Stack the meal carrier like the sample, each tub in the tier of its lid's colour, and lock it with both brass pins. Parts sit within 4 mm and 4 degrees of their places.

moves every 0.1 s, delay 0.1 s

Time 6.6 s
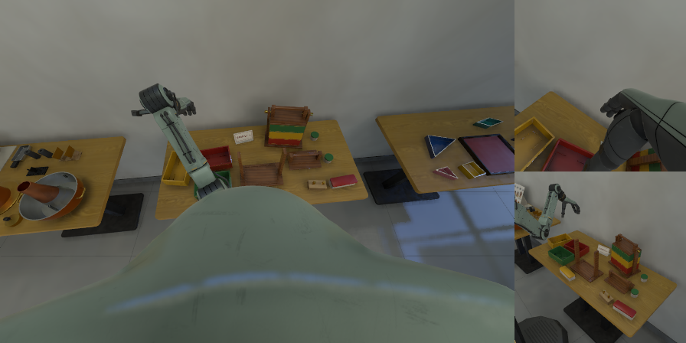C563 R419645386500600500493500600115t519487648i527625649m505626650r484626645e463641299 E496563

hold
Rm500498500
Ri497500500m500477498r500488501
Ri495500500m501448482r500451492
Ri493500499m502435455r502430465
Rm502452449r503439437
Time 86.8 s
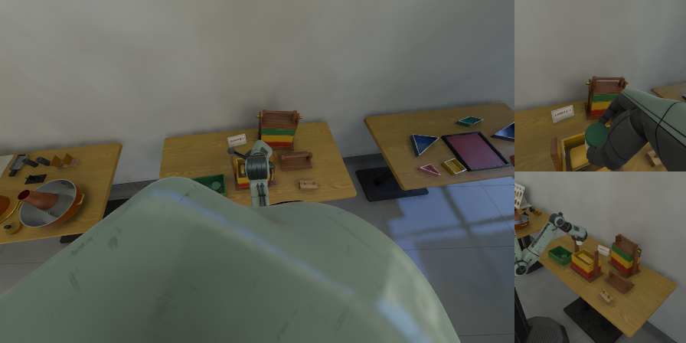C563 R490666354463590524554499584029t519523649i519588650m508554575r486552567e509664241 E543563

R452512479499495501500
R452517483499495501500
R453522488500496501500
R454526491500496501500
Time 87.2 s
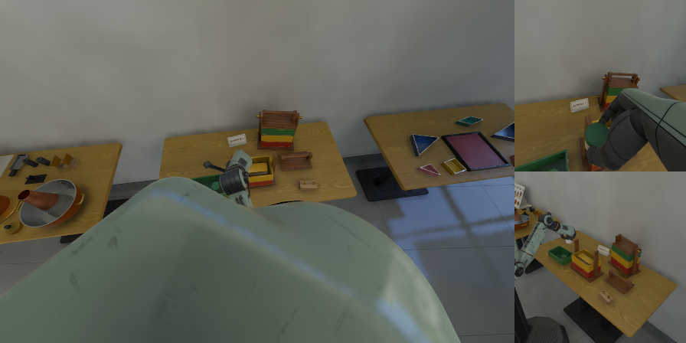C563 R469671345462590522549500587029t519523649i519588650m508554575r486552567e512663236 E543563

R456531495499495501500
R458534499499495501500
R460536501500496500500
R462538502500496500500
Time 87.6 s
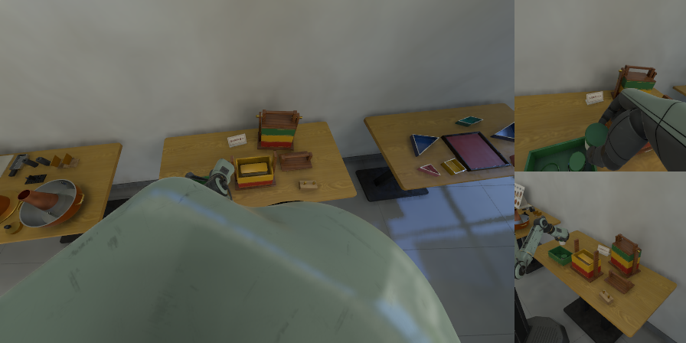C563 R449684342460590519544500590029t519523649i519588650m508554575r486552567e512664238 E543563

R462538503500496501500
R462538503500496501500
R463537503500496501500
R465535503500497501500
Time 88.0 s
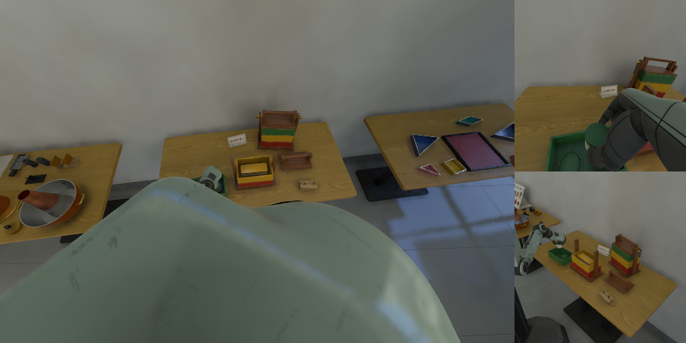C563 R432701343460590517539500592029t519523649i519588650m508554575r486552567e508664243 E543563

R472528503500498500500
R481520502500498500500
R490511501
hold
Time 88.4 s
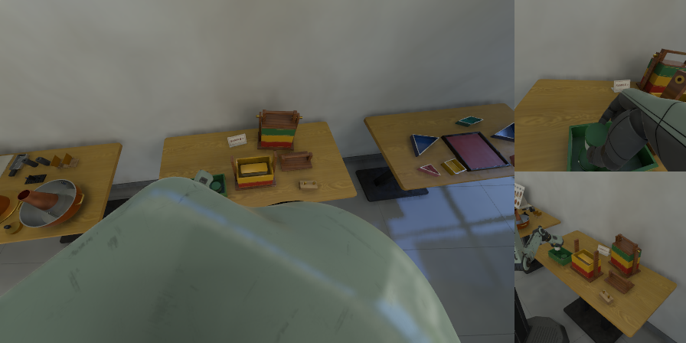C563 R421713343459590516536500593029t519523649i519588650m508554575r486552567e502663248 E543563

hold
R500500500
hold
R499506500
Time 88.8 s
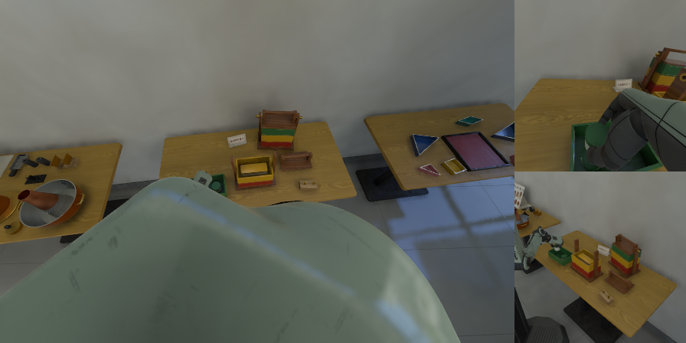C563 R419715344459590516535500594029t519523649i519588650m508554575r486552567e501663249 E543563

R500514499501500501500
R500522499
R500527499501500500500
R500526499
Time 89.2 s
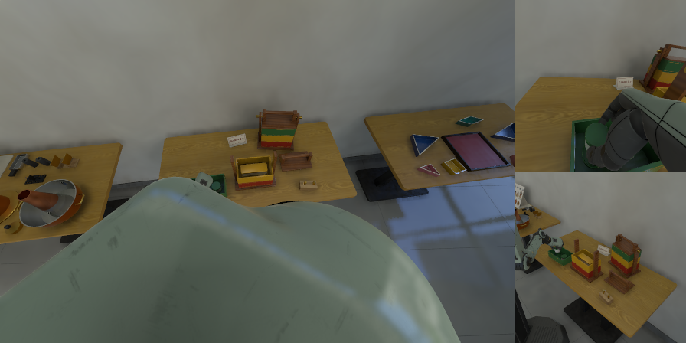C563 R419719343458589516535499594029t519523649i519588650m508554575r486552567e501663249 E543563

R500521499
R500515500
R500510500
R500505500
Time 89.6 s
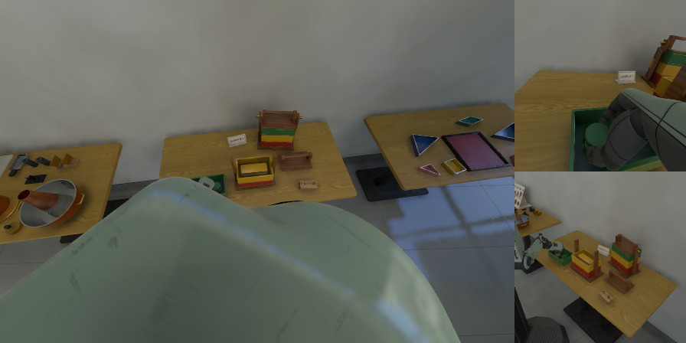C563 R419730343458589517535499594029t519523649i519588650m508554575r486552567e500663250 E543563

hold
hold
Rt500510499i501490499
Rt500502500i500498500
Rt500499500i500501500
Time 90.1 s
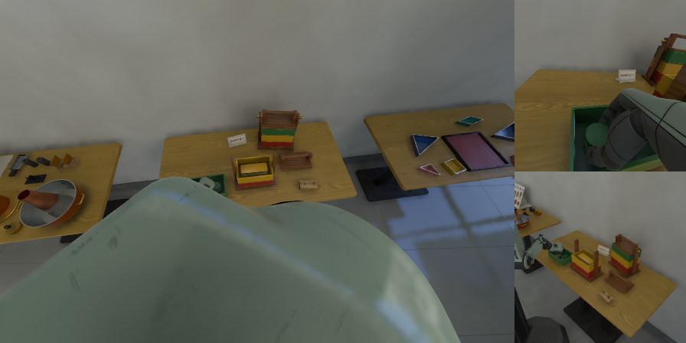C563 R418732343458589517535499594030t519523649i519588650m508554575r486552567e500663250 E543563

hold
Rt500499500i501500500
R500498500i501500500
R500491500t500497500i500503500
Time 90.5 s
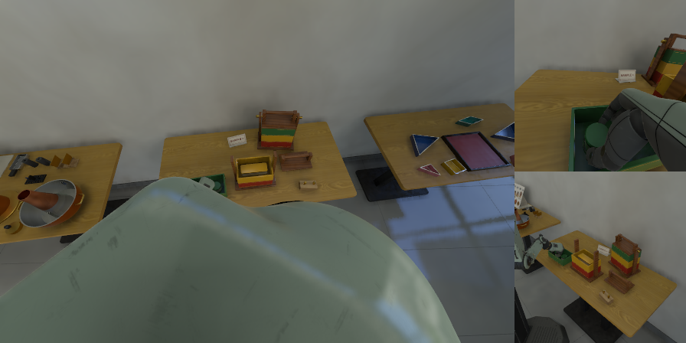C563 R418732343458589517535499594033t519520649i519590650m508554575r486552567e500663250 E543563

R501483500500499499500t501495500i500506500m500499505r500498504
R503480501500495496500m500498509r500497508
R505483501499492493500t500499500i500502500m500499510r500497508
R507489503499489490500m500499508r500498507
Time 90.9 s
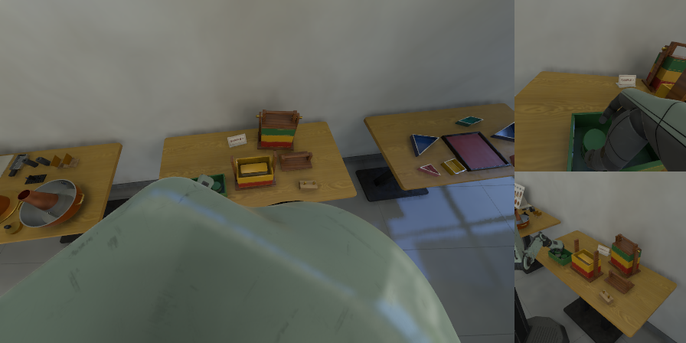C563 R419725343461591515530498595039t520516649i520596650m508553582r486549573e501663249 E543563

R508496504499487488500t500501500m500500505r500499505
R507498503498487488500m500500503
R507498503498487488500
R507498502499487488500m500500501
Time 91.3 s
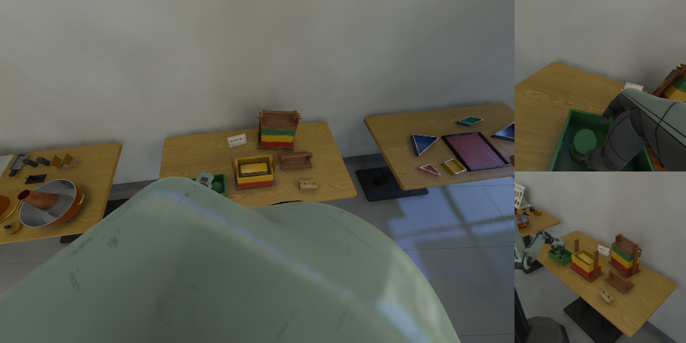C563 R423723344476597506511497599038t520517649i520595650m508552589r486548579e500663250 E543563

R508498502499487488500
R508498503498487488500
R506498503499488489500
R505499502499491492500
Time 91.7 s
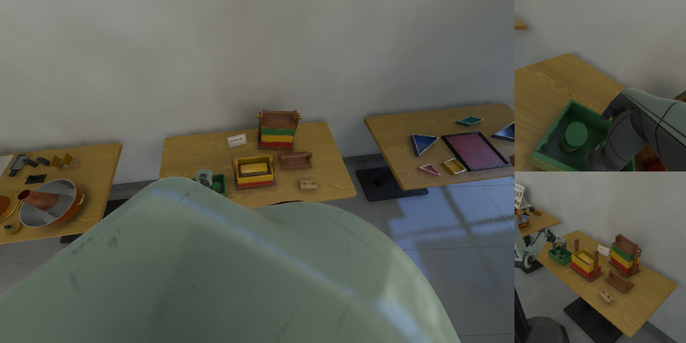C563 R427722345493600501490499600038t520517649i520595650m508552589r486548579e499663253 E543563

R503499501499495495500
R501499500500498498500
R500500499500499499500
hold
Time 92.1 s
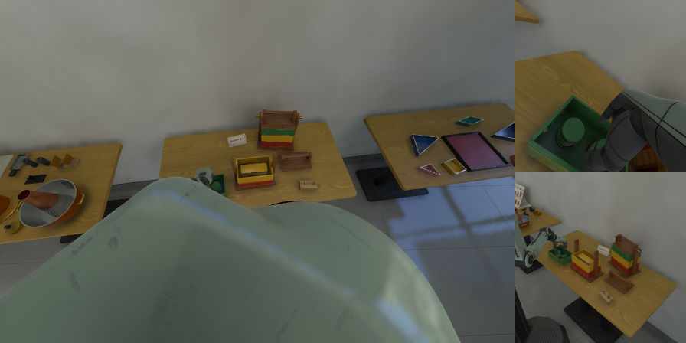C563 R429722345500600500483500599038t520517649i520595650m508552589r486548579e498663254 E543563

R500500500
Ri500501500
Rt500493501i500510499m500502506r500500502
Rt499475499i502529494m498514525r499503518
Rt497455490i505548484m497553545r497532548
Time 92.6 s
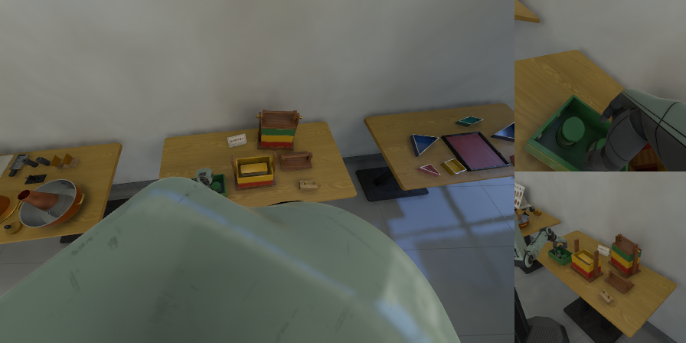C563 R429722345500600500483500599045t519513649i520601650m508553593r486548581e498663254 E543563

Rt500451479i507545480m497591533r497582550
Rt501464479i506528485m499589510r498601524
Rt501482486i503515489r501570499
Rt500489491r501529490
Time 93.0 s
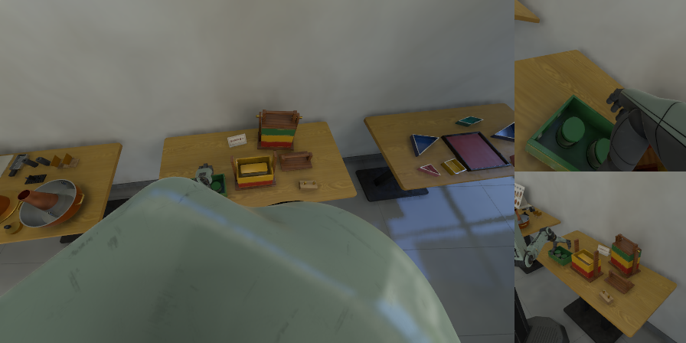C563 R429722345500600500483500599115t519463633i527650630m505646632r483635633e498663254 E543563

Rt500497496r500513493
R500501500t500504503i500499501m500499501r500505499
R500508500t500505502i500495505m500495505r500499503
R500517500
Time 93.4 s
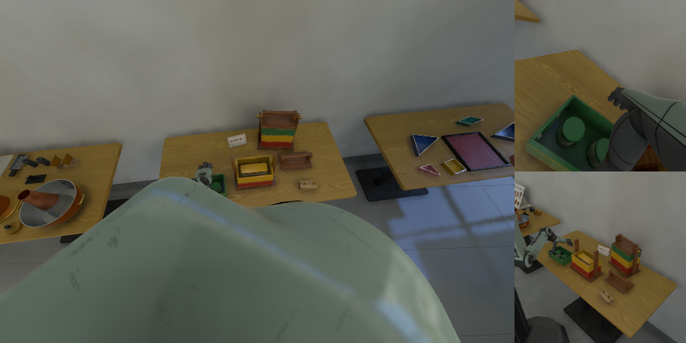C563 R429722345500600500483500599115t519459628i527654627m505655628r484654625e498663254 E543563

R501521500t500504504i500495505m500495505r500495505
R500518500t500504506i500495505m500495505r500496504
R500511500i500495505m500495505r500495504
Rt500504504i500494505m500495505r500495504
